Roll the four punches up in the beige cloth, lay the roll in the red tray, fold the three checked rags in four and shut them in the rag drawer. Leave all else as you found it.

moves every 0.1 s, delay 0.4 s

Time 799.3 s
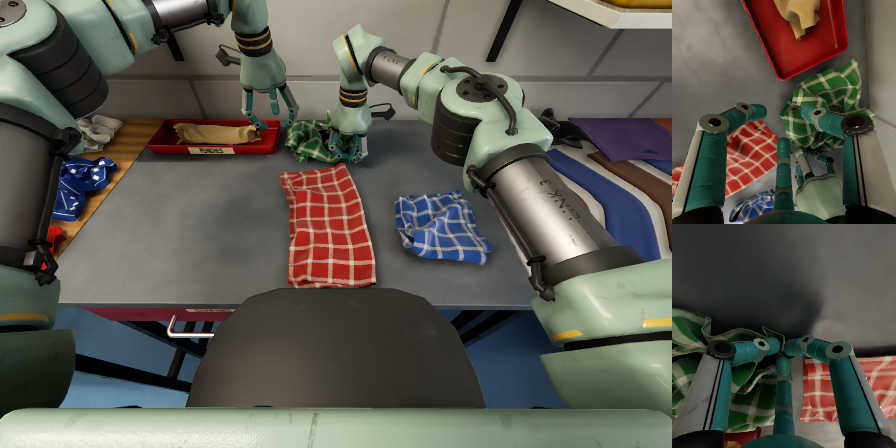C552 R510600387500600501462501407005t500487641i508504639m492504639e545539325 L465572387501598518489483598046t500531647i527485646m474484646e425520318 E500552

Rt500497503i504502503m496502503
Rt500496503i503502502m496503503
Rt500495503i504502502m496503503
R501504497t500493503i506503502m493504503
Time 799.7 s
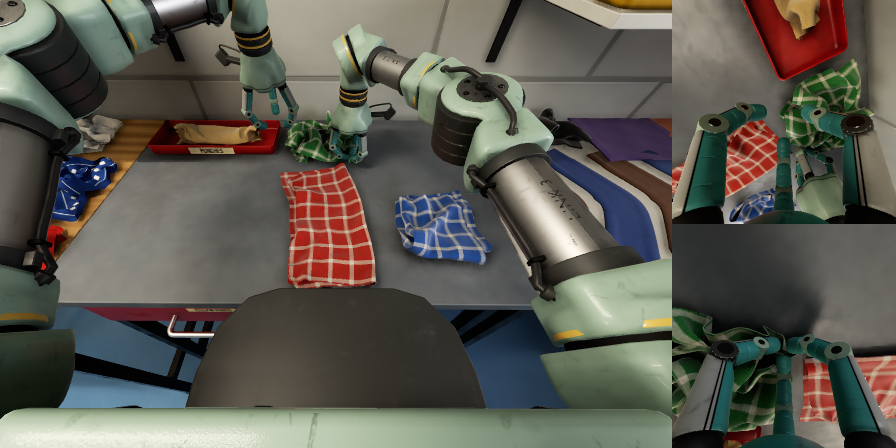C552 R510600388500600502462502407008t500487642i511506643m490506642e545539325 L465572387501598518489483598046t500531647i527485646m474484646e425520318 E500552

Rt500490504i508505503m491505504
Rm490506503
Rt500490503i508505502m490506503
R501505498t500490503i508505503m491506503
Rt500489503m491505503
R501504498t500490503i507504503m492505503
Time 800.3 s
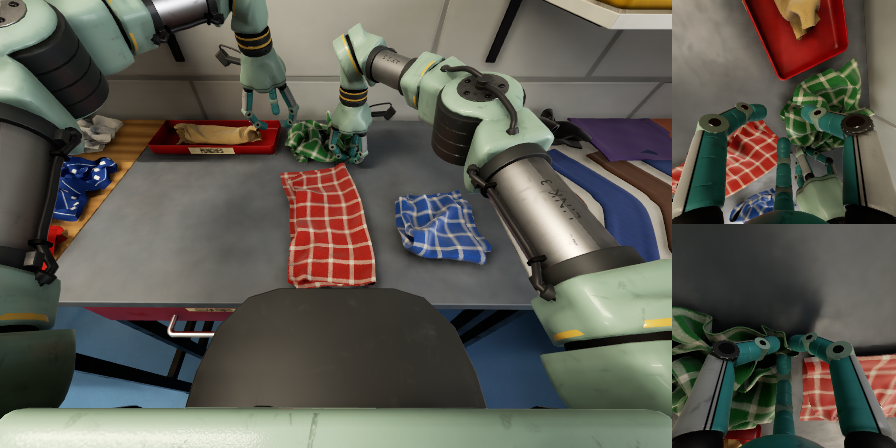C552 R510599388500600502462501407016t500484644i515508644m487507644e546539325 L465572387501598518489483598046t500531647i527485646m474484646e425520318 E500552

Rt500499501i499500500m500500501
Rt500510497i489493495m512493495
Rt500519492i478487487m522487488
R501503497t500522489i474485483m526485483
